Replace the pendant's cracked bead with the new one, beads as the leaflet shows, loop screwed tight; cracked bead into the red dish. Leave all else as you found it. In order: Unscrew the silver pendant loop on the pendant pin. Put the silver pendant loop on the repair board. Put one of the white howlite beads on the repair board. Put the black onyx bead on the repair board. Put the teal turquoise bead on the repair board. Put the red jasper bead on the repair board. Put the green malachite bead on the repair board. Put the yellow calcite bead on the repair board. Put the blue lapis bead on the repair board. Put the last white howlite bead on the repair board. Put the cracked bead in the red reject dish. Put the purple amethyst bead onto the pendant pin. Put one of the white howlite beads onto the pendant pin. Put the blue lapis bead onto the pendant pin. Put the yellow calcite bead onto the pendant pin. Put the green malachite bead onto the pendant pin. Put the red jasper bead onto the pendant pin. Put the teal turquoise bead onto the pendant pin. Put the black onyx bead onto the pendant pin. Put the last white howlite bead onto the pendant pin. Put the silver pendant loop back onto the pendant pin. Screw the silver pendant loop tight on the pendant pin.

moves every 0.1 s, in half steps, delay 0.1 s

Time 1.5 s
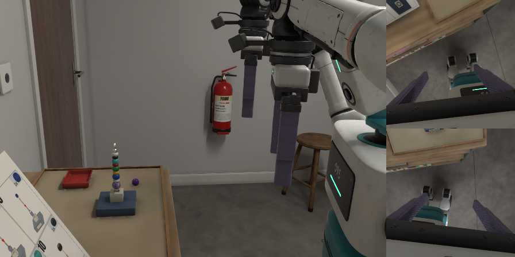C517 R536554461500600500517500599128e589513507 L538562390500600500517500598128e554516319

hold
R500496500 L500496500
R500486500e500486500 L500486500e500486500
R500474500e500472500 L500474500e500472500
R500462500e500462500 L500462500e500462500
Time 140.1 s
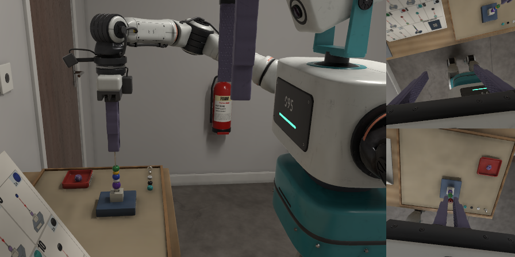C517 R456576443500600500489500599014e503513502 L515526376500600500496500600128e545480311

R502534500
R500534500
R500532500500500500510
R500520500500500500509
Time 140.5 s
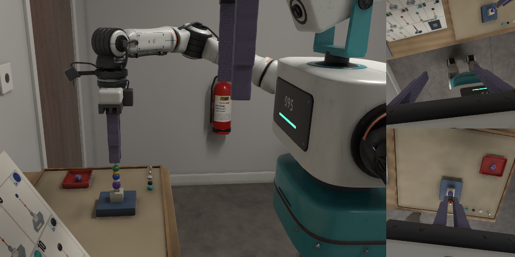C517 R457584443500600500489500599014e502517503 L515526376500600500496500600128e545480311

R500510500
hold
hold
hold
hold
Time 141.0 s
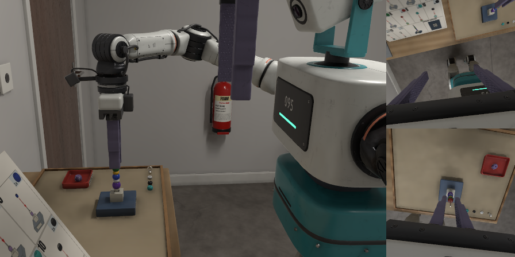C517 R457585443500600500489500599023e502517503 L515526376500600500496500600128e545480311

hold
R500484500
R500468500
R500450500
R500440500
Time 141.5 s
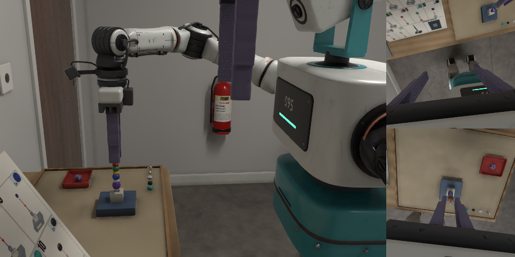C517 R457580443500600500489500599023e502516503 L515526376500600500496500600128e545480311

R502450500
R505468507
R521490532e520490529
R540510556
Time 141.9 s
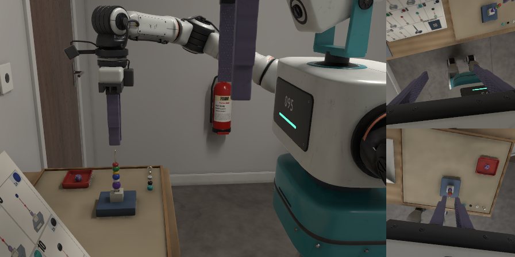C517 R458571444500600500488500599023e503512502 L514526376500600500496500600128e545480311

R550534569
R550558569
R543576561
R537588552
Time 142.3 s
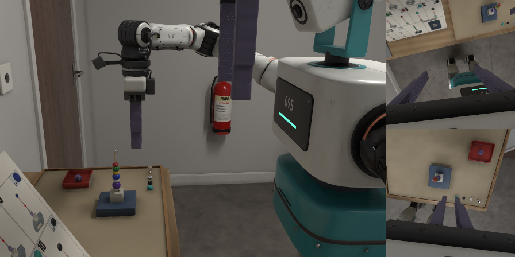C517 R469583461499600500488500599023e514518521 L515526376500600500496500600128e545480311

R528596537e523538536
R517598522e512532521
R508578512
R503554505
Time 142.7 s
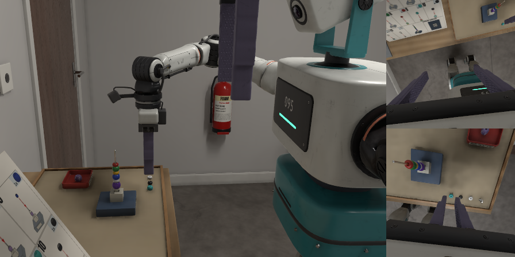C517 R474603467500600500488500599023e517526527 L514526376500600500496500600128e545481311

R502526500
R500508500
R500500500
hold
R500502500
R500518500
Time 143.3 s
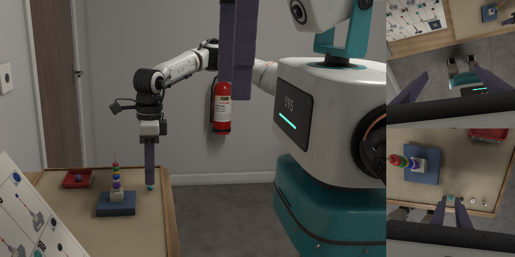C517 R474606467500600500489500599023e517528527 L515526376500600500496500600128e545481311

R500534500
R500528500
R500514502
hold
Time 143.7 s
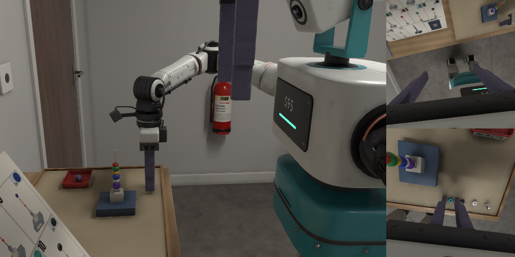C517 R474612467500600500489500599023e516530527 L514526376500600500496500600128e545481311

hold
R500500498500500500489
hold
hold
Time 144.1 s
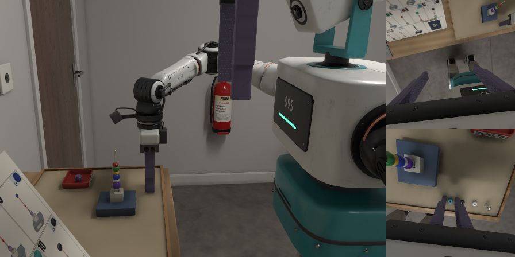C517 R474612467500600500489500599015e516530527 L515526376500600500496500600128e545481311

hold
R500496500
R500480500
R500456500
